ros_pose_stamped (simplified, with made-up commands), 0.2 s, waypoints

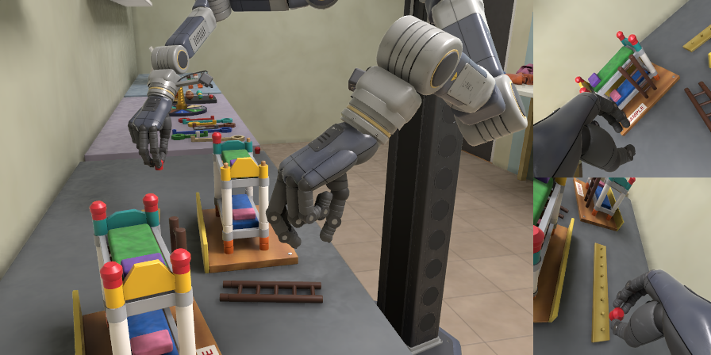R 574 -100 140, 0 -1 -100, 69 72 -1, 14, tips 14 32 124, 24 62 125, 6 61 126, -10 42 58, -22 41 52. L 523 461 185, 0 0 -100, -96 29 0, 25, tips 15 -27 124, 23 -67 126, 7 -67 125, -10 -40 66, -21 -39 59. Base. Camera 796 898 426, -42 -85 -32, -90 44 -1
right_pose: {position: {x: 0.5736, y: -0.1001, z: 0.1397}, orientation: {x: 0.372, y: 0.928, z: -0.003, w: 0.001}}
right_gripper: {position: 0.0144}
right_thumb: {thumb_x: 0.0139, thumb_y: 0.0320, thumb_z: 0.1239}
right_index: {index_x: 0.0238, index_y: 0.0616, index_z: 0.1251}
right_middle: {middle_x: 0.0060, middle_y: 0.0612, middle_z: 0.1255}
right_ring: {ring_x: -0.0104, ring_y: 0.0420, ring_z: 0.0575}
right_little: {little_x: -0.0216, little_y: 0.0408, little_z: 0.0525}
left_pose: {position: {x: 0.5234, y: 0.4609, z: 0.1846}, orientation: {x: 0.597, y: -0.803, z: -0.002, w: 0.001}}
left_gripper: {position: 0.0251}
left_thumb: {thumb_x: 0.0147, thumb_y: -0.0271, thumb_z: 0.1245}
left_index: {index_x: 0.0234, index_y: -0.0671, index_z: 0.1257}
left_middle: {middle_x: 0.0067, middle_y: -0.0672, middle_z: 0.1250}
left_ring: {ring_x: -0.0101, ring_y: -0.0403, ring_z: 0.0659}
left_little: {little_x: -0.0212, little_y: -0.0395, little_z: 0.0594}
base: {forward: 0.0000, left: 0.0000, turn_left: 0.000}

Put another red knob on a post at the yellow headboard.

right_pose: {position: {x: 0.5629, y: -0.0508, z: 0.1601}, orientation: {x: 0.323, y: 0.946, z: 0.000, w: -0.002}}
right_gripper: {position: 0.0002}
right_thumb: {thumb_x: 0.0139, thumb_y: 0.0382, thumb_z: 0.1221}
right_index: {index_x: 0.0227, index_y: 0.0583, index_z: 0.1244}
right_middle: {middle_x: 0.0056, middle_y: 0.0573, middle_z: 0.1242}
right_ring: {ring_x: -0.0106, ring_y: 0.0422, ring_z: 0.0571}
right_little: {little_x: -0.0207, little_y: 0.0400, little_z: 0.0534}
left_pose: {position: {x: 0.5234, y: 0.4609, z: 0.1847}, orientation: {x: 0.597, y: -0.803, z: -0.002, w: 0.001}}
left_gripper: {position: 0.0253}
left_thumb: {thumb_x: 0.0148, thumb_y: -0.0266, thumb_z: 0.1245}
left_index: {index_x: 0.0239, index_y: -0.0676, index_z: 0.1258}
left_ring: {ring_x: -0.0101, ring_y: -0.0403, ring_z: 0.0657}
left_little: {little_x: -0.0209, little_y: -0.0395, little_z: 0.0594}
